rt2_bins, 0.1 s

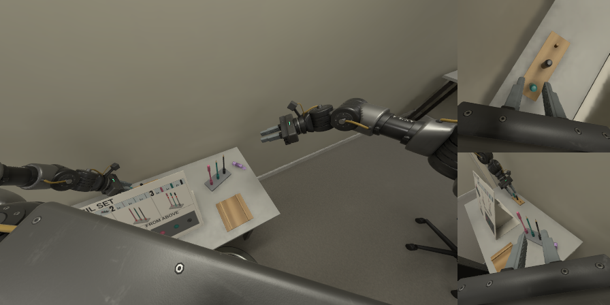R 579 -12 327, -12 85 -52, 99 15 1, 26. L 331 588 51, 35 -22 -91, -52 -85 1, 32. Base. Head 14 52. Camera 124 19 771, 60 15 -78, 25 -97 0

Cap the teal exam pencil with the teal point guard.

0 128 128 128 128 128 128 196 128 128 126 128 128 128 180 128 128 128 128 128
